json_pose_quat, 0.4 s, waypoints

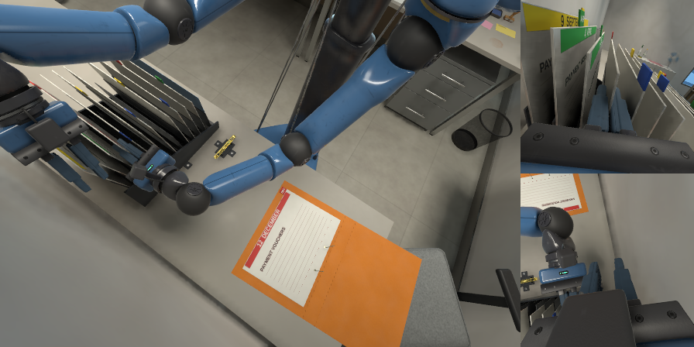R 753 -22 352, 6 58 -82, 98 13 16, 22. L 680 -125 231, 16 -98 -6, -97 -17 17, 6. Base. Camera 681 260 760, -34 -19 -92, -69 71 11
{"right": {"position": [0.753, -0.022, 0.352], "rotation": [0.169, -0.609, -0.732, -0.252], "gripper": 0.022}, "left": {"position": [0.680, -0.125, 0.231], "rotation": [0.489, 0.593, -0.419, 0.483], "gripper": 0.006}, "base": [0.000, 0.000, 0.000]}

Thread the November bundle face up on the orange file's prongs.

{"left": {"position": [0.685, -0.124, 0.282], "rotation": [0.488, 0.593, -0.418, 0.485], "gripper": 0.000}}
